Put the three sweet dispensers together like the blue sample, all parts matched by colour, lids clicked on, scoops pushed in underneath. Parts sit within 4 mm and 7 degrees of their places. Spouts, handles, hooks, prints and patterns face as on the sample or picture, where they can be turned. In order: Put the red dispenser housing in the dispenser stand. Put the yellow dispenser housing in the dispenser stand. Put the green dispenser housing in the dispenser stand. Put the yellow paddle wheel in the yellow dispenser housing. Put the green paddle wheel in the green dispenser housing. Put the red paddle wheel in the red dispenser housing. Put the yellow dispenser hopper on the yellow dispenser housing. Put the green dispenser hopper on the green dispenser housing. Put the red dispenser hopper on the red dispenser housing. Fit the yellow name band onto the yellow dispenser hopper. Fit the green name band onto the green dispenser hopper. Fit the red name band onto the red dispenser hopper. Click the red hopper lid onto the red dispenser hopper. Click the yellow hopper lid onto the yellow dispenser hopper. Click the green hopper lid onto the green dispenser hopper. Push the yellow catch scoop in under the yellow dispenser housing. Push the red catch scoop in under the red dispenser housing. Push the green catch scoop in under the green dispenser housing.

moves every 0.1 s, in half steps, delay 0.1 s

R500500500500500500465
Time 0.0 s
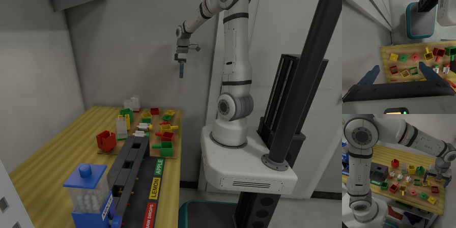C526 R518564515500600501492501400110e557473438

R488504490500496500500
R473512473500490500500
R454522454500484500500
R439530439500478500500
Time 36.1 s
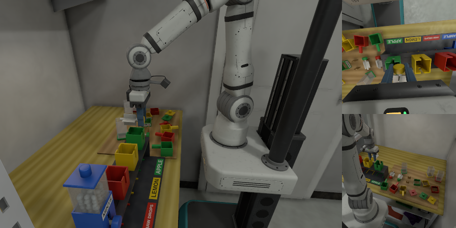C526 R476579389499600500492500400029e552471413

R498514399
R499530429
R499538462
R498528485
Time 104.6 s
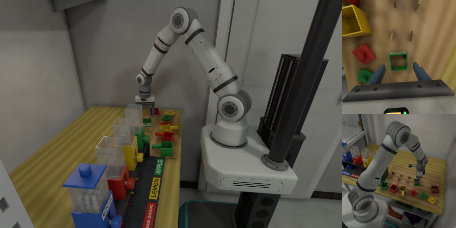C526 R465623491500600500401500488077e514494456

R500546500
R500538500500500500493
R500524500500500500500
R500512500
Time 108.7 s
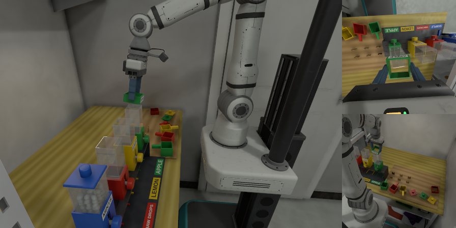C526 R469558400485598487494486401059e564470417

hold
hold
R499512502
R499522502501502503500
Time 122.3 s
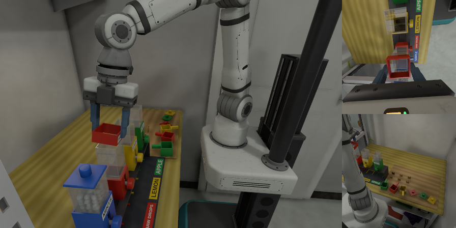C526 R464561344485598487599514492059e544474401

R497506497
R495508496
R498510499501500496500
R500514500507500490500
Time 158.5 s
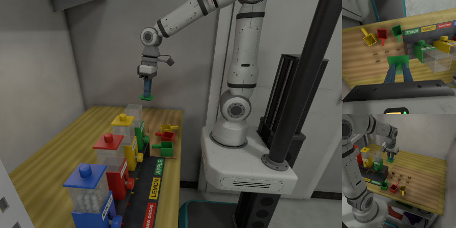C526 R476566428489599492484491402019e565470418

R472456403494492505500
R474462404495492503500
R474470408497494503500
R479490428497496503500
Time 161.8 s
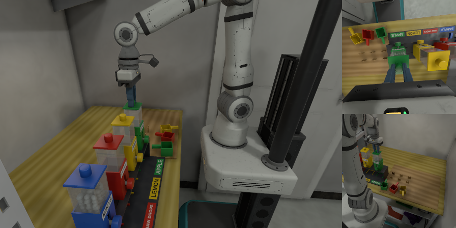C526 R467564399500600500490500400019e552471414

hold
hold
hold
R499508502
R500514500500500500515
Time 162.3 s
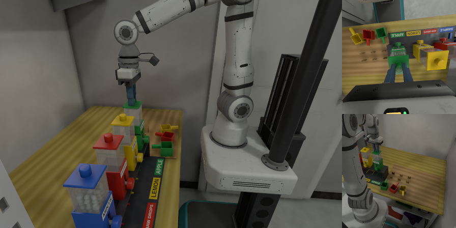C526 R467563399500600500490500400019e552471414

R500510500
hold
hold
hold
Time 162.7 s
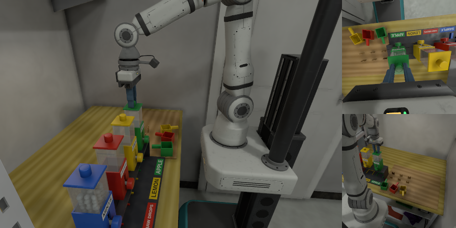C526 R467565399500600500490500400028e551471414

hold
hold
hold
R501478504
R503454511499498502496
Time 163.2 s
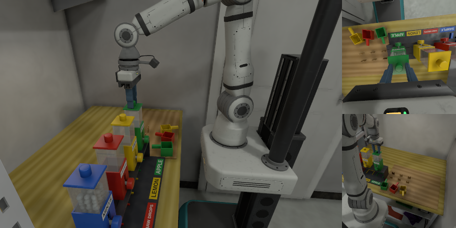C526 R467565399500600500490500400034e551471414

R510442535500494506500
R515446559500492513500
R520472582501490517500
R523500593502488520500
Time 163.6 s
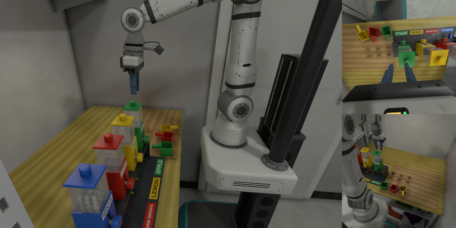C526 R470554411491600500496499400030e564470417

R523522595502488520500
R523530593500488519500
R523534593500488519500
R523534593500488521500
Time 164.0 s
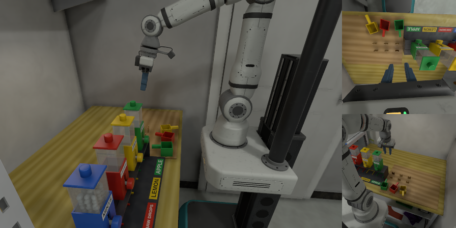C526 R474558428479598498504499400030e572470417

R523534593498488520500
R523534593498490518500
R521534593498490518500
R522534591498488520500
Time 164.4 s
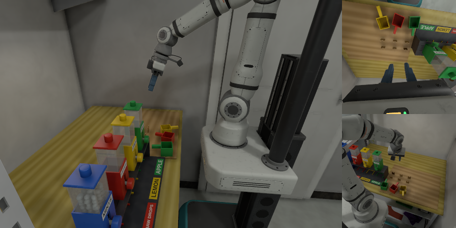C526 R479565447466594495512499401030e575470414

R522532589498488518500
R522530582499490516500
R516524564498492514500
R511518545499494510500
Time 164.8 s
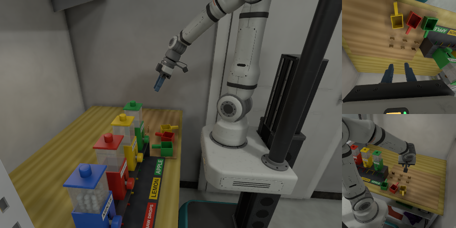C526 R484572465454588490520499402030e568470417

R505508523
R502502507
hold
hold
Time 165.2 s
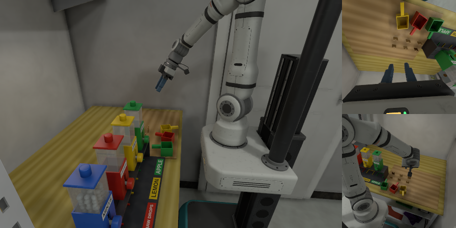C526 R485573470452587489522500403030e565470420

B499500500
B493500500
B481500500
B469500500
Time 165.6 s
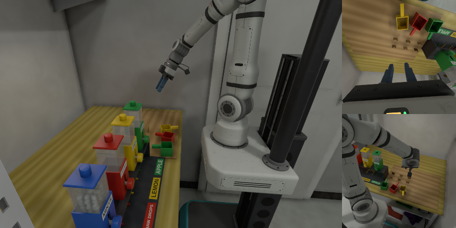C526 R486573469452587489522500403030e566470420

R506498500499500502500 B462500500
B459500501
B461500501
B468500501
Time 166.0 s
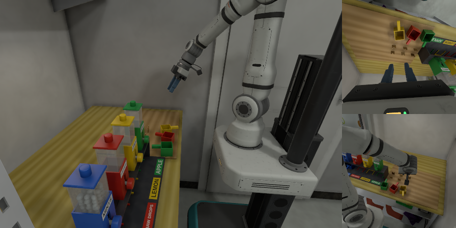C526 R503573468451587489522500402030e581470419

B479500501
hold
hold
hold
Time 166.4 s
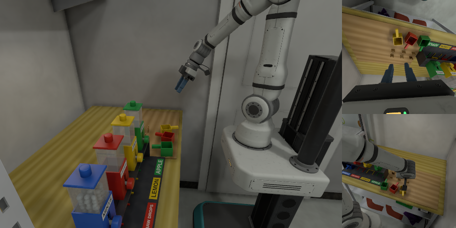C526 R510573468451587489522500402030e590470418

hold
B500500500
R500504500
R500514500e500514500
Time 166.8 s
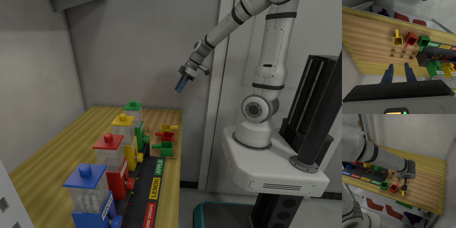C526 R510573468451587489522500403030e590470418

R500526500e500530500
R500538500e501540498
R500546500e497542501
R500552500e494542505
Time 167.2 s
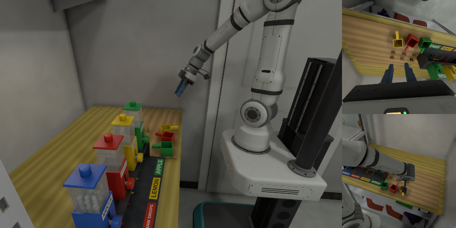C526 R510580468451587489522500403030e590475418

R500548500e497542503
R500542500e500542500
R500540500e500542500
R500542500e500542500
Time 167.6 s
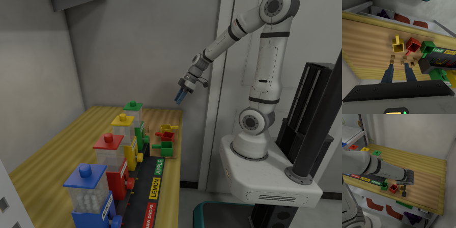C526 R510590468451587489522500402030e589484419

R500544500e500542500
R500540500e501542498
R500540500e501542498
R500540500e501542498
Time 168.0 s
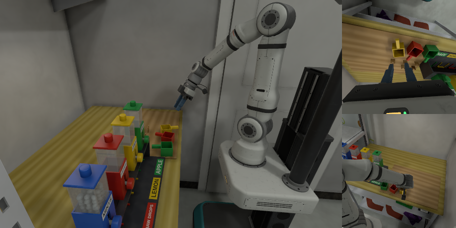C526 R510599468451587489522500402030e589493419

R500542500e500542500
R500542500e500542500
R500542500e500542500
R500540500e501542498
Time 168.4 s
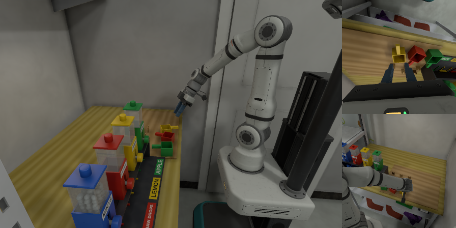C526 R510609468451587489522500403030e589504419

R500540500e501542498
R500538500e503542499
R500532500e504542495
R500520500e506532494
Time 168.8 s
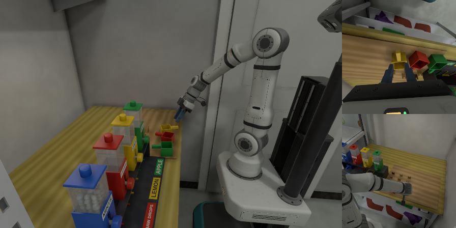C526 R510617468451587489522500403030e589511419

R500508500
hold
hold
hold
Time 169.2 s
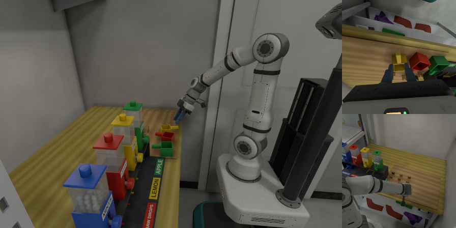C526 R510618468451587489522500403030e590515418

hold
R498518499
R498536499500502500500
R498542499
R498538499
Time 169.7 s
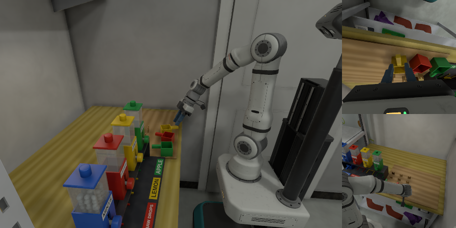C526 R510622468451587489522500402030e588515420

R500534500
R500528500500502500492
R500518500
R500510500
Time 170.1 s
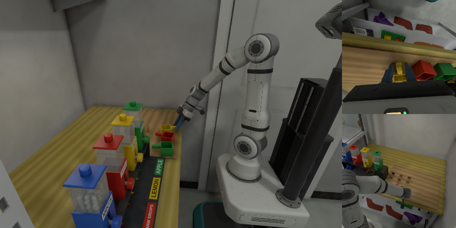C526 R510629468451587489521500402028e585516424

R500504500500500500492
hold
R500500500500500500494
hold
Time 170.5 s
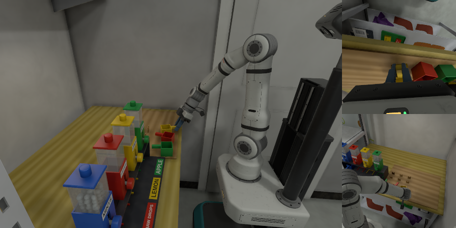C526 R510630467451587489521500402015e584516425

R500500500500500500494
hold
R500496500
R500474500
R499446497
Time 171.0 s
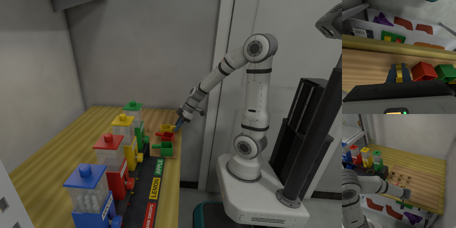C526 R510630467451587489521500402014e584516424

R499420483501500496500
R499410464502502492500
R497420436502504488500
R495438415503506484500
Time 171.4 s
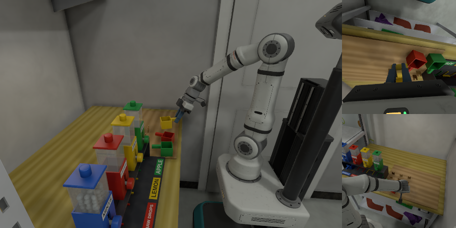C526 R509611460455589492519500402014e597515412

R493454403504508480500
R494460400502508480500
R494462398500508479500
R493462397500510479500
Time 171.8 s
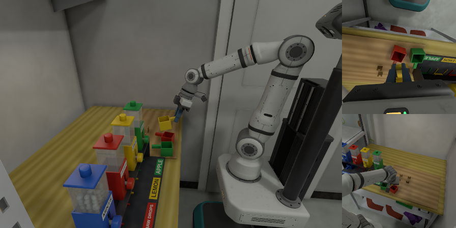C526 R508602439469595496513501401014e608516409

R494470393501510484500
R494482391500508487500
R495500389499508496500
R496518392497508501500
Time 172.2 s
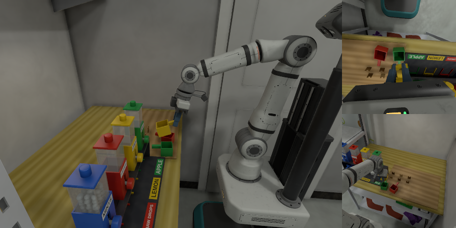C526 R507598420477597499507501400014e610516413

R498538394497508510500
R499550397497508516500
R500556399498508518500
R501556402498508518500
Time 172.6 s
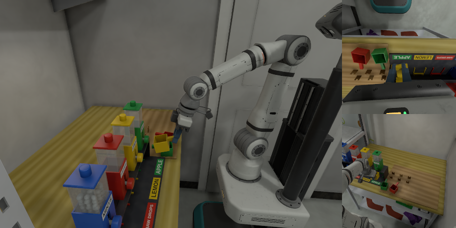C526 R506605398469595501501501400014e609516419

R497558403498508518500
R495560404498506518500
R486562410498506518500
R477560419499506516500
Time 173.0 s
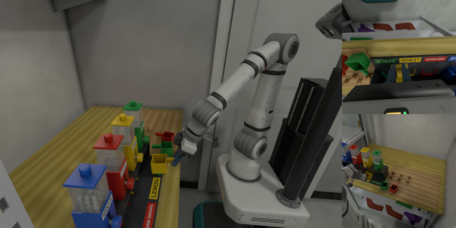C526 R505617378456590503496501400014e599515419

R469552446499504510500
R467538471498502506500
R480520491
hold
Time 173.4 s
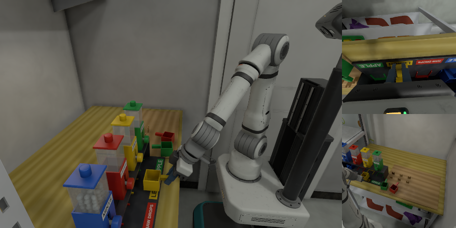C526 R499626368450586504493500400014e585515409

hold
hold
R480508504
R460514506
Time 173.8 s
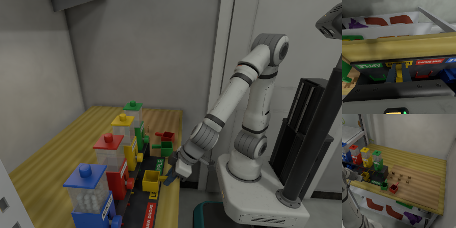C526 R498627368450586504493500400014e583516408

R450514505
R453506504
R455502505
R453502504
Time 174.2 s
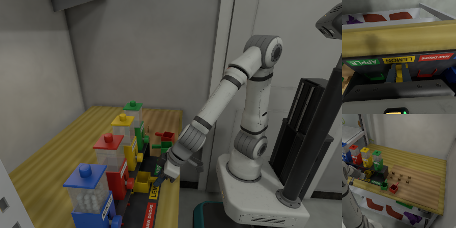C526 R489629369450587504493500400014e577517405

R457502503
R463500503
R474502502
R482506503
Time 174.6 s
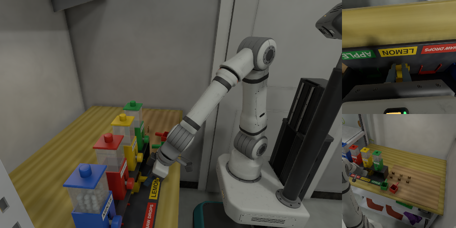C526 R480629370450586504493500400014e571518403

hold
hold
R498506499501502498500
hold
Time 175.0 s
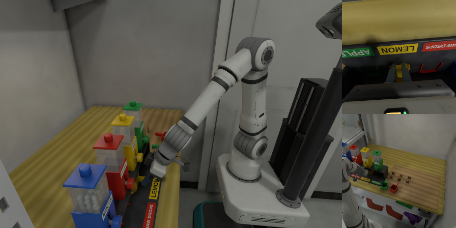C526 R479629370449586503493499400014e570518402

hold
R500506500501500498515
hold
hold
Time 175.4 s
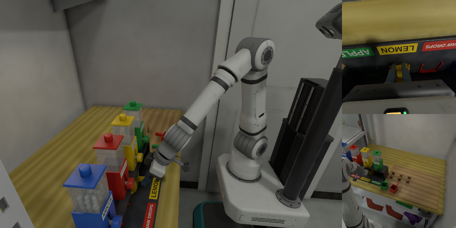C526 R478630370450587503492499400022e569519402

hold
R502498501
hold
hold
R526486498
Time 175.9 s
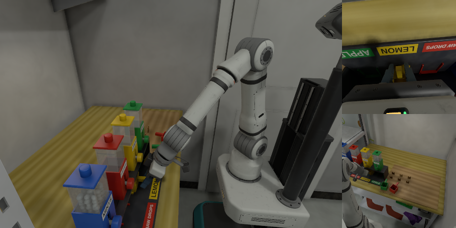C526 R478630370450587503492499400029e569519402

R552470495
R580454494
R591448497
R587444517500508500500
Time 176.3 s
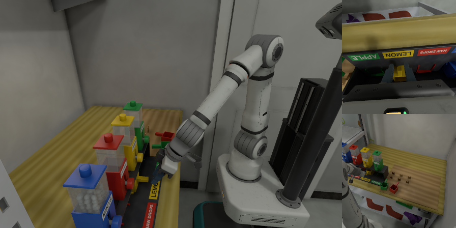C526 R490623369450587503492499400029e579516406

R570444543500518500500
R531454575500530500500
R494466599501536498500
R472476611501540498500
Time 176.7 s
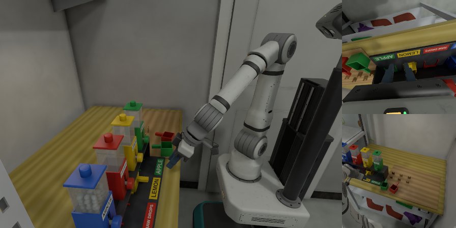C526 R502613380451586511477499403029e596515417

R467478611503542499500
R465478611502542501500
R465478611502542501500
R465478613502542501500
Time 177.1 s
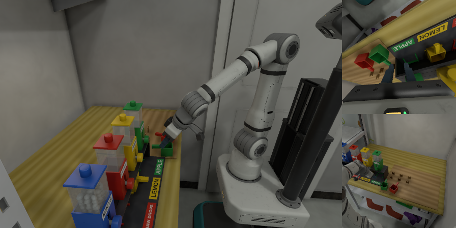C526 R495608403457587524450499413029e598515417

R465478613502540501500
R465478613500540500500
R467478611502542501500
R469480606502542501500
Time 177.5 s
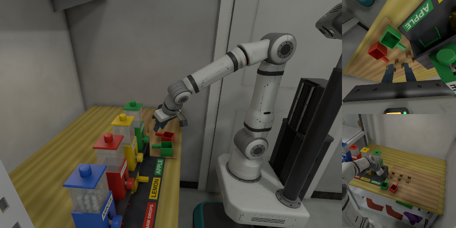C526 R488603426466587535427499431029e593515415

R472482596502540501500
R480486578502540501500
R486490557502542501500
R492494539502542501500
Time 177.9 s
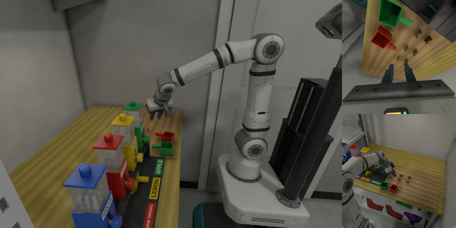C526 R483600444478587544410500455029e584515415

R494498532502540501500
R497500522502540501500
R499500516500540500500
R500500513500540500500
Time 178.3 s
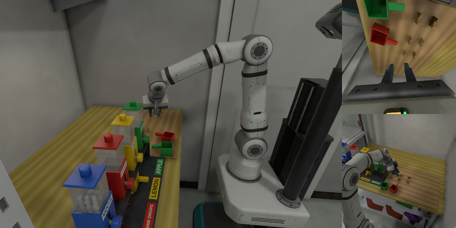C526 R482600450492586549401499484029e575516416

R501500511500540500500
R502502507500540500500
R505502506500540500500
R505502504500540500500
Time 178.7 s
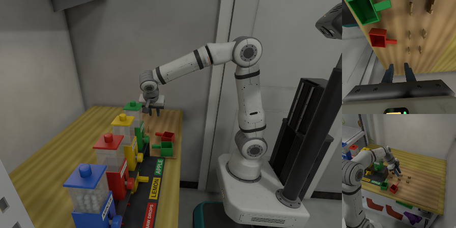C526 R483600452506587549401499514029e567518417

R504502501501538498500
R504504499501538498500
R505504497502540501500
R505504497502540501500
